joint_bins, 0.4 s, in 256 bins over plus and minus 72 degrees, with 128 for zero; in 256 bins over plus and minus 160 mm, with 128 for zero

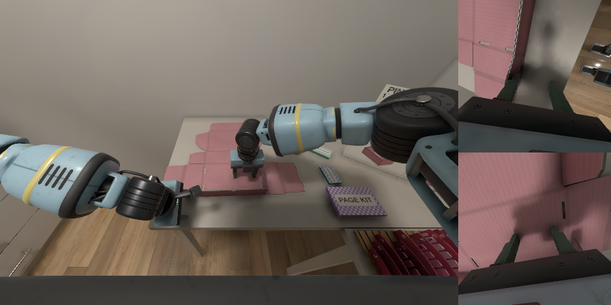R joints 121 14 -118 84 98 -63 65, 524 -61 15, 0 0 -100, 4 -100 0, 64. L joints 125 40 -125 135 50 -61 18, 392 144 34, 33 -14 -93, -95 -3 -32, 58. Torso joints 411. Base. Head 0 48. Camera 187 0 516, 67 0 -74, 0 -100 0

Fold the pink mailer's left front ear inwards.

128 128 128 128 128 128 128 148 129 117 135 115 139 129 124 121 128 128 128 128 128 128
